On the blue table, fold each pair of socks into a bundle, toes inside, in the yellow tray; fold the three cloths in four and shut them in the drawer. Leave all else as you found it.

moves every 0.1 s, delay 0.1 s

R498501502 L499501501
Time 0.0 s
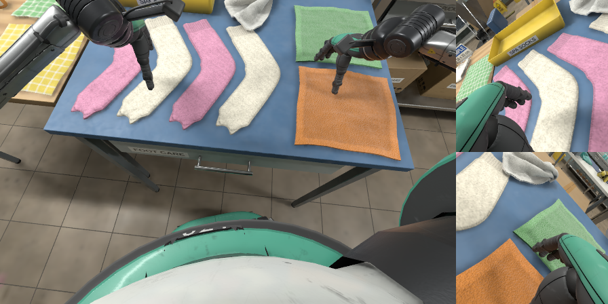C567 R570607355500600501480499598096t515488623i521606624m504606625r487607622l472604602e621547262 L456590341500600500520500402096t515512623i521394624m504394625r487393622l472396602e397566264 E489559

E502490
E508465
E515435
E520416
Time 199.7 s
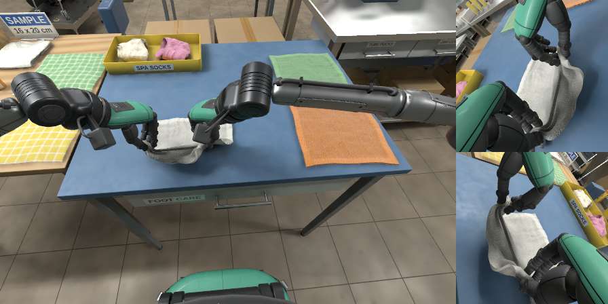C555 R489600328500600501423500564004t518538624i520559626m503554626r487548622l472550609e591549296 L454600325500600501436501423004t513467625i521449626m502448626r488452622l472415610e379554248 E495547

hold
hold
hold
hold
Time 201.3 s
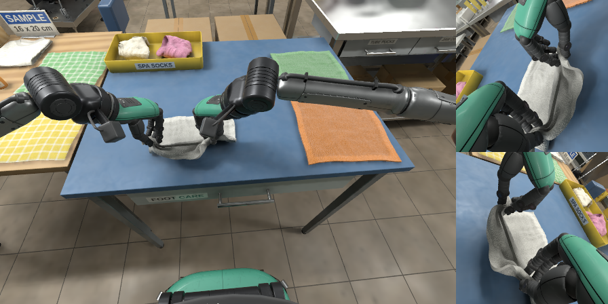C555 R492600331500600500423500564004t518538624i520559626m503554626r487548622l472550609e592548292 L457600329500600500436500423004t513467625i521449626m502448626r488452622l472415610e381557251 E495547

R506499511 L506501511 B486510503
R506501513 L506502513 B486511502
R505503515 L505503515 B488512501
R505503515 L504504515 B491512499
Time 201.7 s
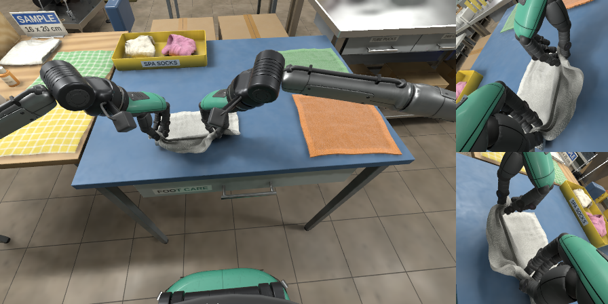C555 R493600338499600500423499564004t518538624i520559626m503554626r487548622l472550609e588548295 L459600335499600500436500423004t513467625i521449626m502448626r488452622l472415610e381560258 E495547

R507502514 L506504514 B493511498
R509502513500501500500 L509502513500501500500 B494510499
R509502511 L509501511 B494509500
R508502509 L507501509 B494508500
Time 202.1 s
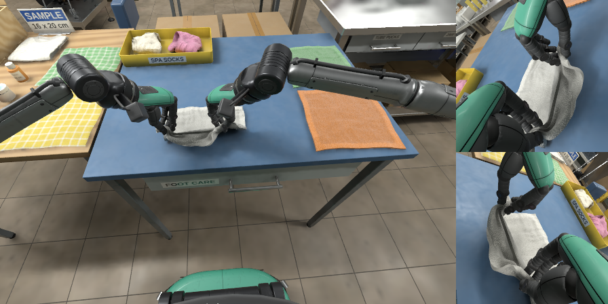C555 R497600342500600500423500564004t518538624i520559626m503554626r488548622l472550609e591547294 L463600340500600500435500424004t513467625i521449626m502448626r488452622l472415610e386562262 E495547

R505502508 L505502507 B494507500
R504502507 L503502506 B495505500
R503502505 L502502505 B496504500
hold
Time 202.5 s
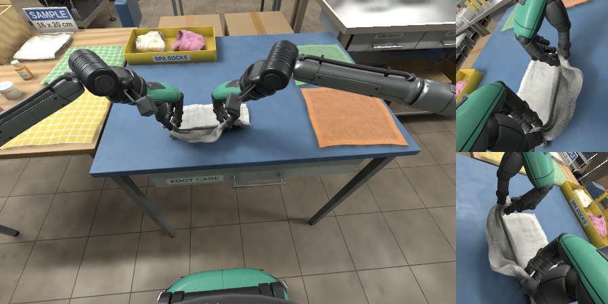C555 R500600345500600500424500565004t518538624i520559626m503554626r487548622l472550609e592547293 L466600342500600500435500424004t513467625i521449626m502448626r488452622l472415610e389563265 E495547

L500502502
hold
hold
hold
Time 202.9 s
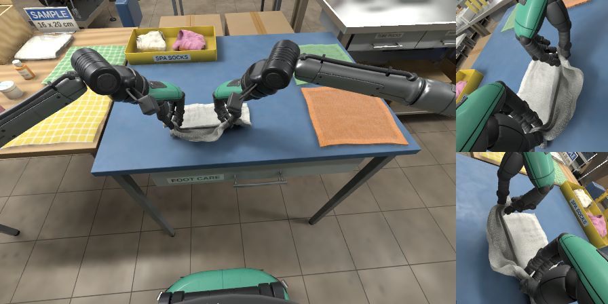C555 R500600345500600500424500565004t518538624i520559626m503554626r488548622l472550609e592547293 L466600343500600500435500424004t513467625i521449626m502448626r488452622l472415610e389563265 E495547

hold
R499504499 L499504499
R499507497 L499507496
R500510493 L499510493
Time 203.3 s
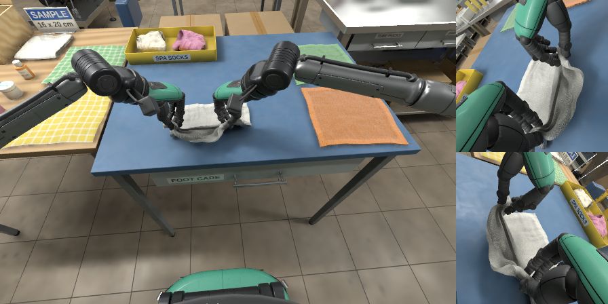C555 R500601344500600500424500565004t518538624i520559626m503554626r488548622l472550609e592548293 L466601341500600500435500424004t513467625i521449626m502448626r488452622l472415610e389563265 E495547

R500512491 L500512491
R500514489 L500514488
R500514488 L500514487
R500514486 L500514486
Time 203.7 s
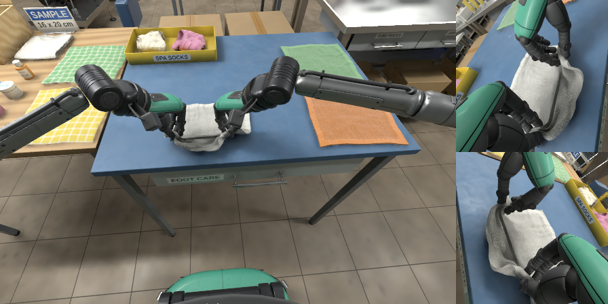C555 R501606339500600500424499565004t518538624i520559626m503554626r488548622l472550609e594550291 L467606337500600500435500424004t513467625i521449626m502448626r488452622l472415610e387564261 E495547

R500514486 L500514486
R500512488 L499512487
R500510489 L499510489
R500508492 L499508492
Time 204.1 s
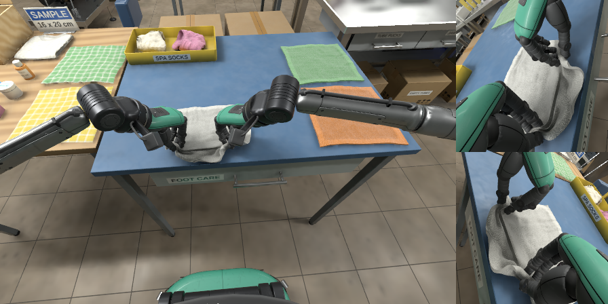C555 R501610334500600500424499565004t518538624i520559626m503554626r488548622l472550609e596552289 L467610331500600501435500424004t513467625i521449626m502448626r488452622l472415610e385565257 E495547

R499506495 L500507495
hold
hold
hold
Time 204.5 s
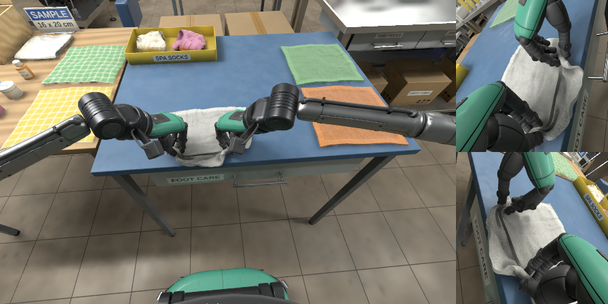C555 R501612332500600500424500565004t518538624i520559626m503554626r488548622l472550609e597553288 L467612329500600500435500424004t513467625i521449626m502448626r488452622l472415610e385566257 E495547

hold
L498502501
R498503502 L498503501
L498504502
R499503502
hold
Lt507457478
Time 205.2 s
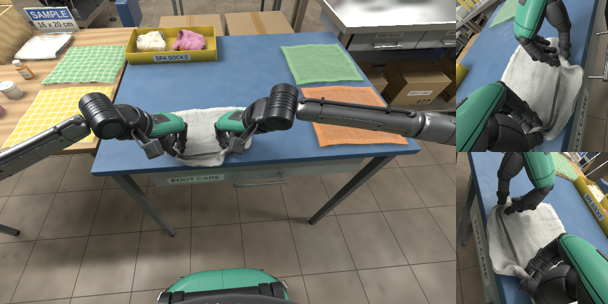C555 R501612332500600500424500565004t518538624i520559626m503554626r488548622l472550609e596553289 L467612330500600500435500424003t513467625i521449626m502448626r488453622l472415610e385566257 E495547

Rt502538479 L498502501
Rt501530485i500482492m501493496r499504501l499504501 Lt506465484i498517492m502508495r499495500
Rt498504497i501501498m500510500r499518502l497517502 Lt503491496i500495500m501490499r499485501
Rt497478500i501519499m500525500r499527501l499530501 Lt501517500i500474500m500476500r499469501
Rt497471500i500519499m501520499r500525499l501525500 Lt501524500i499471500m501473500l500499499
Rt498471500i500521499m501516499r501514498l501515499 Lt501526500i498477498m501480499r499481499
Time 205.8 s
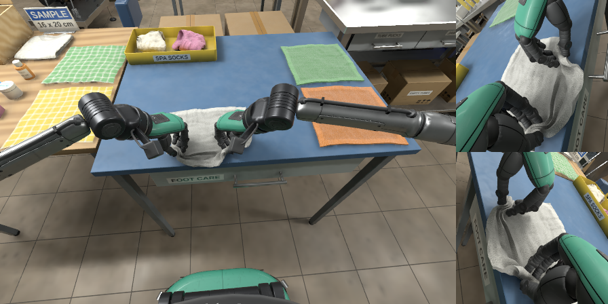C555 R501612332500600500424500565038t516522624i521574626m504575626r486574623l470577611e596553289 L467612330500600500435500424037t515479625i522427627m503426626r486425623l472414610e385566257 E495547

Rt499488500i500510500m500509500r501510498l502508498 Lt500512499i499489499m501491499r501491498l501500500
Rt500498500i500503500m500505500 Lt500503499i500497499
Lt500499500l500501500
hold
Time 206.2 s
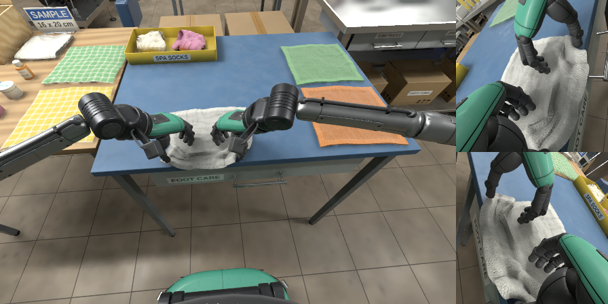C555 R501612332500600500424500565058t515510624i521583625m504583625r487583621l472585609e596553289 L467612330500600500435500424058t515490624i521417625m504417625r487417621l473415609e385566257 E495547

hold
hold
R500498500500501500500 L498498500500499499500
R502493500501502501500 L497493499501498498500
R504488499502504502500 L496488497502497497500
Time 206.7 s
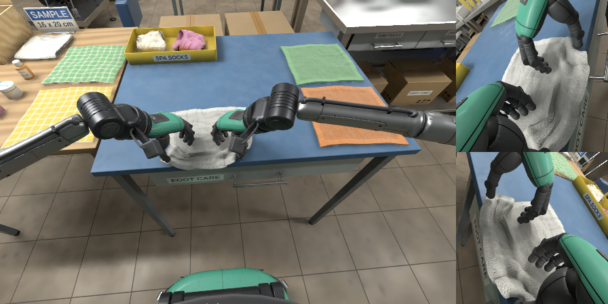C555 R502610332499600501425498566058t515510624i521583625m504583625r487584621l472585609e597552288 L467610329501600501437502422057t515490624i521417625m504417625r487416621l472415609e384565256 E495547

R506485497503505503500 L495485496504495497500
R509484496505507505500 L494484495506493496500
R510485495506508506500 L494485495507492495500
R510488495507509506500 L494488494507491494500
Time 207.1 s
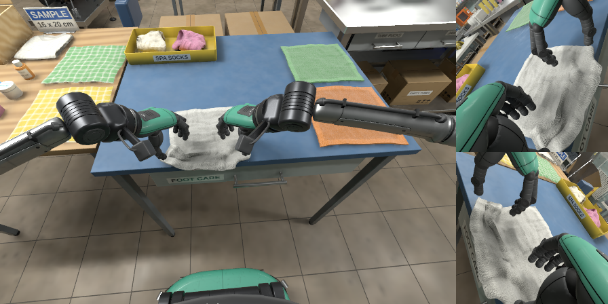C555 R506603331493599508432489572058t515510624i521583625m504583625r487584621l472585609e604551283 L465603327506599510444511418057t515490624i521417625m504417625r487416621l472415609e380562250 E495547

R510491496507509506500 L494491494508491494500
R509494496508509506500 L495494495509491495500
R508495497508509506500 L496495495509491495500
R507497497508509506500 L496497496509491495500
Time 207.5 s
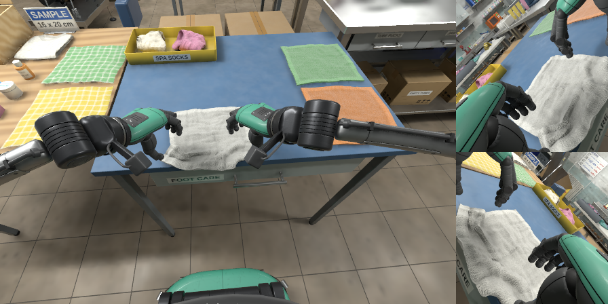C555 R510599329485597522444474579058t515510624i521583625m504583625r487584621l472585609e610552275 L464599325511596524458526413057t515490624i521417625m504417625r487416621l472415609e377561242 E495547

R507498497508509506500 L496498496509491496500
R506499497508508505500 L497499496508492497500
R504500498507507503500 L498500497507493497500
R502501500505505502500 L498502499505495498500
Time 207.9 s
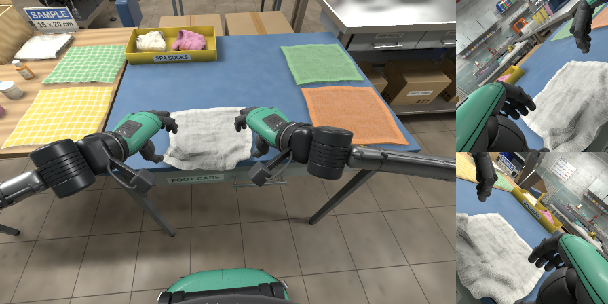C555 R513598328481592535456461581058t515510624i521583625m504583625r487584621l472585609e612554270 L463597324513592537470539413057t515490624i521417625m504417625r487416621l472415609e376562237 E495547

R500502501503503502500 L498503500503497498500
R499502501 L498503501502498499500
R499502501500501500500 L498502501
Re507491493
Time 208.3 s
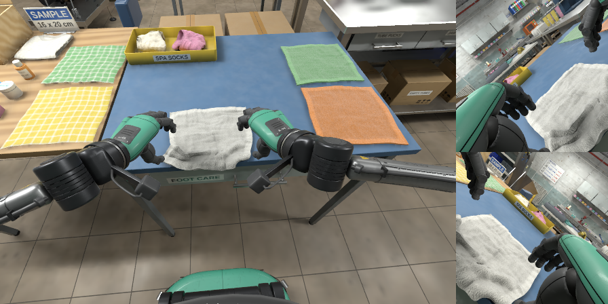C555 R514598328481591538459458581058t515510624i521583625m504583625r487584621l472585609e613555269 L463597323513590541473543414057t515490624i521417625m504417625r487416621l472415609e376563236 E495547

hold
hold
hold
R499501501
R498502503499500499500 L499503503498500500500
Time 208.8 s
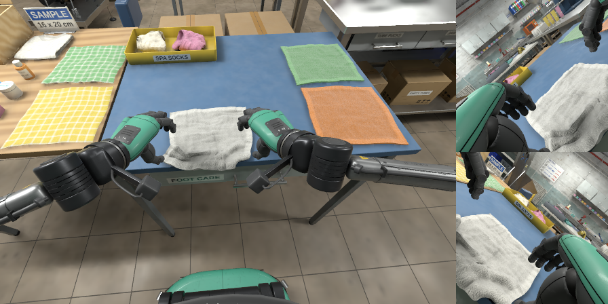C555 R514598328481591537459458581058t515510624i521583625m504583625r487584621l472585609e613554269 L463598324513591540473542413057t515490624i521417625m504417625r487416621l472415609e376563236 E495547

R497503506497501498500 L499504506496499501500e506507513
R496506510494501497500 L499507510493499502500e509510519
R495509514491502495500 L499509513490499503500
R494512515488502494500 L499513514487498504500
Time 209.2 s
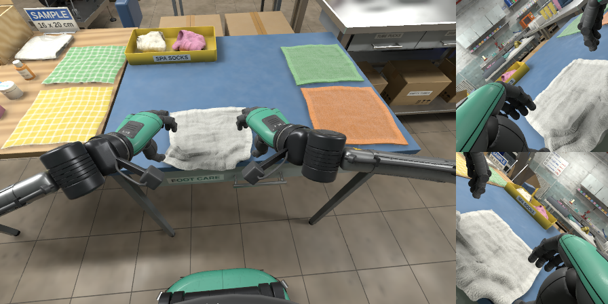C555 R513600331486594530459467585058t515510624i521583625m504583625r487584621l472585609e609555274 L463600327510594532474533410057t515490624i521417625m504417625r487416621l472415609e378565241 E495547

R494514514487502494500 L500515514486498504500
R495517511486501494500 L500518512485499504500
R496519509486500493500 L499520509485500505500
R497520506487500493500 L500521506486500504500
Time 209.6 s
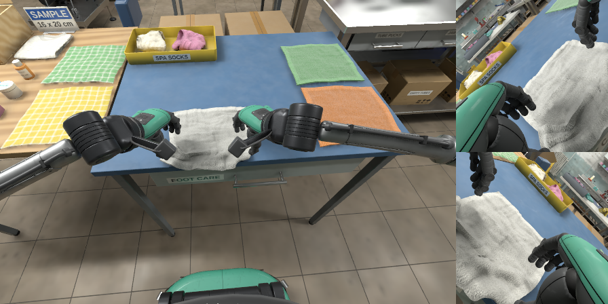C555 R511607334495599510458489590058t515510624i521583625m504583625r487584621l472585609e603556282 L463607330503599511474511404057t515490624i521417625m504417625r487416621l472415609e384569251 E495547

R498519504488500495500 L500521504488500503500
R498517503491500496500 L499518503491500503500
R498512503494500497500 L499514502494500502500
R499508502497500498500 L499509502496500501500
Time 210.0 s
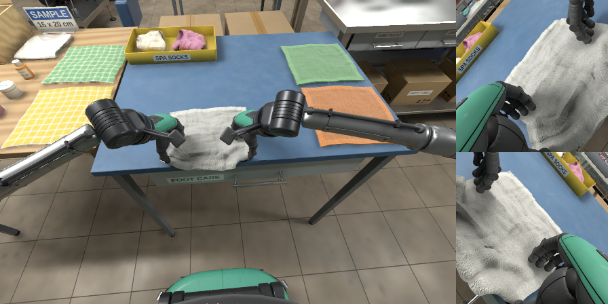C555 R511613335502600496458504591057t515510624i521582625m504582625r487584621l472585609e598557285 L463614331499600496473496404057t515490624i521417625m504417625r487416621l472415609e388572256 E495547

hold
hold
hold
R499505498 L498504499i499500501
R500505496e510495493 L499504496
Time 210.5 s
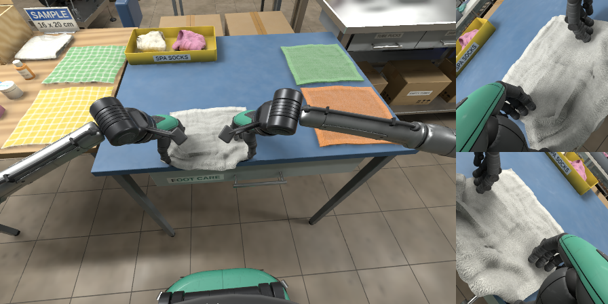C555 R511613335502600497458504591057t515510624i521582625m504583625r487584621l472585609e598557286 L463614331499600495473495404057t515490624i521417625m504417625r487416621l472415609e389572256 E495547

R500506492 L499505492
R500505489m499500501 L499505489500500500500
R500505486499500500500i501499501 L499505487m500501501
R501506485500500500500 L499506485501500499500i501502500
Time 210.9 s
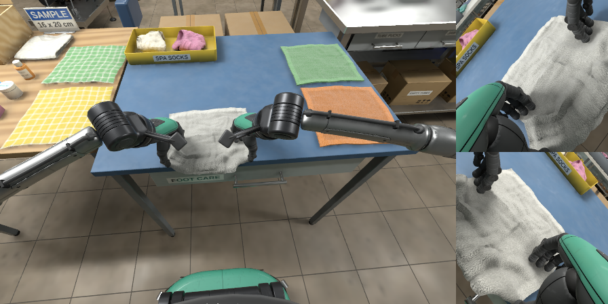C555 R511613331502600497458503591059t515510624i521584625m503584625r487584621l472585609e600556285 L464614327499600497473497404059t515490624i520415626m504416625r487416621l472415609e387572254 E495547

R501507485502500501500 L499507485502500499500i501503500
R501507485504500502500i501498500 L499507485504500499500
R501508486505500502500m501498500 L499508487505500498500
R501508488505500503500 L499508489506500497500
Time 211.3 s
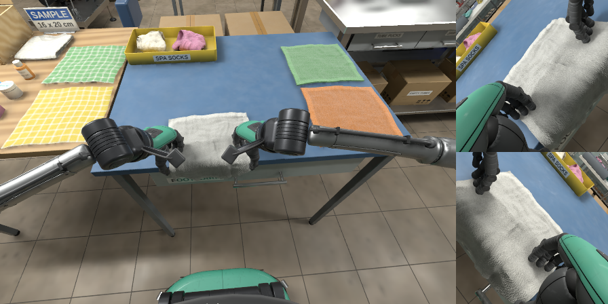C555 R512613326499600503458497591059t515510624i521584626m503585626r487584621l472585609e603558280 L464614322500600503473503404058t515490624i521417626m504416626r487416621l472415609e384571248 E495547

R500508491506500503500i500498499 L499508491507500497500m500502500
R500508493506500503500m500498500 L499508492507500498500i500502499
R500508494506500503500i500498500m500497500 L498508494507500498500
R500508494506500503500 L498508495506500497500
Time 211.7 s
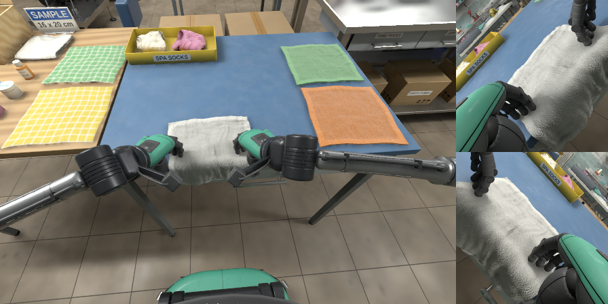C555 R512615323493599515459483590058t515510624i521583625m504584625r487584621l472585609e606560276 L464616319504599516474517405057t515490624i521418625m504416626r487416621l472415609e381570241 E495547

R499508496505500503500 L499507496505500498500
R499507497504500502500 L499507497505500498500m501503500e501503496
R499507498503500502500 L499506498504500498500
R499506498502500501500i499498500m500496501 Li500500501
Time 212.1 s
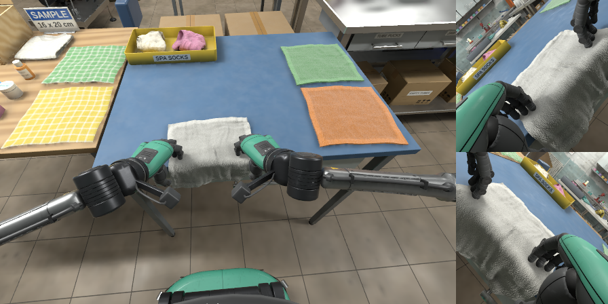C555 R512615322490597523460475588058t515510624i521583625m504584625r487584621l472585609e608561272 L464616318506597524474525407057t515490624i521418625m504416625r487416621l472415609e380569238 E495547

Lm500503500
hold
Ri500498500
Li500499500m500503499
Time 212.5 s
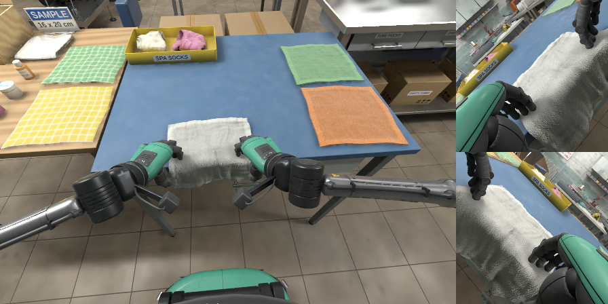C555 R512616321489596525460473588058t515510624i521583625m504584626r487584621l472585609e608561272 L464617317507597525474526407057t515490624i521418626m504417625r487416621l472415609e380569238 E495547

L498505500
Rm501495499
Lm500502500
hold
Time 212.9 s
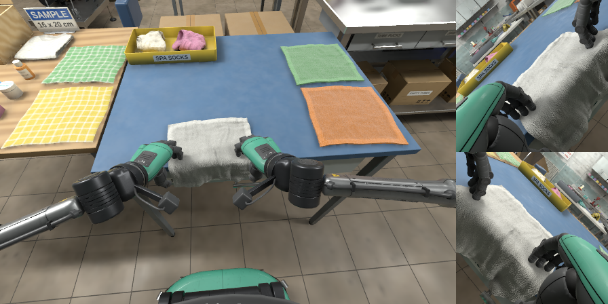C555 R512616321489596525460473588057t515510624i521583625m504583625r487584621l472585609e608561272 L464617317507597525474526407057t515490624i521417626m504418625r487416621l472415609e380569238 E495547

Lm500502501
hold
Ri501499500m500497500
Lm500501501
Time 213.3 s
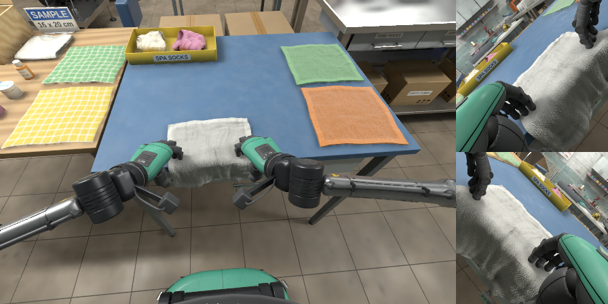C555 R512616321489596525460473588057t515510624i521583625m504582625r487584621l472585609e608561272 L464617317507597525474526407057t515490624i521417626m504418625r487416621l472415609e380569238 E495547

hold
hold
Ri500499500
L499505501499500500500
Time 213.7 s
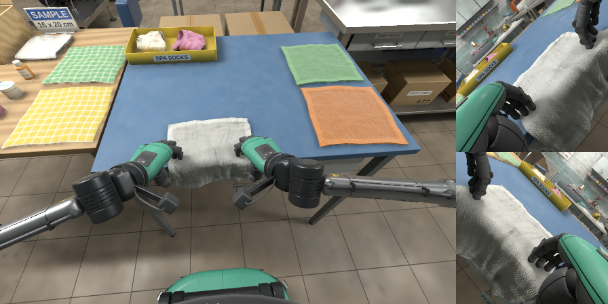C555 R512616321489596525460473588057t515510624i521582625m504582625r487584621l472585609e608561272 L464617317507596525474526407057t515490624i521417626m504418625r487416621l472415609e380569238 E495547

Lm499500500
hold
Rm499498501
Li500500499
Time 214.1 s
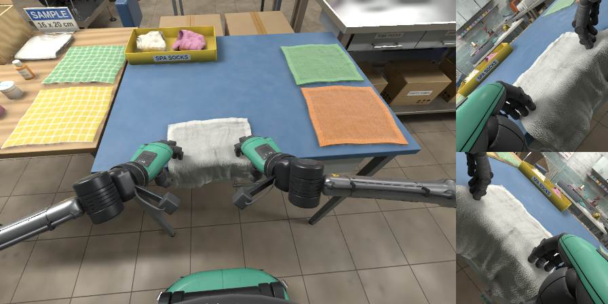C555 R512616321489596525460473588057t515510624i521582625m504582625r487584621l472585609e608561272 L464617317507596525474526407057t515490624i521417626m504418625r487416621l472415609e380569238 E495547

R499505501 L498504501m500499500
R499505502496500499500 L498504501497500500500
R499504502494500498500m500498500 L498503502495500501500
R499503503493500497500i499500500 L498502504493500502500
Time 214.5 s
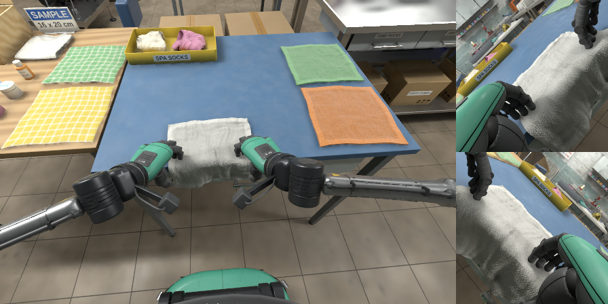C555 R512615321490597523460475588057t515510624i521582625m504582625r487584621l472585609e607561273 L464617317507597524474524407058t515490624i521416625m504417625r487416621l472415609e380569239 E495547

R499503505491500496500 L498502506491500502500i500501501m501500501
R499502507490500495500e501488506 L498501507489500503500
R499502508489500495500i500501500m500500501 L498501508489500503500
R499502510488501495500i501501500 L498502510489500503500m500498501
